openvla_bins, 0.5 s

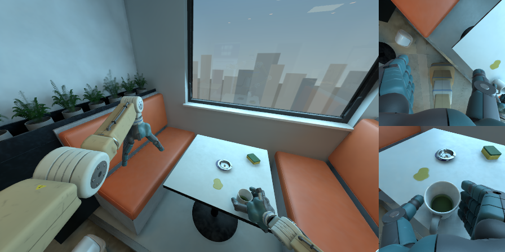R 316 419 721, -14 12 98, 99 -8 15, 93, tips 0 -61 180, 43 58 184, 14 58 184, -14 58 184, -43 58 184. L -247 139 677, 0 87 49, 93 -18 33, 156, tips 0 97 180, 43 -93 183, 14 -93 183, -14 -93 183, -43 -93 183. Camera 1612, 0 -87 -49

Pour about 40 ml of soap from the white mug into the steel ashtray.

131 128 128 128 128 128 94 128 142 128 128 113 128 128 113 128 128 113 128 128 113 128 128 128 128 128 128 128 255 128 128 128 128 128 128 128 128 128 128 128 128 128 128 128
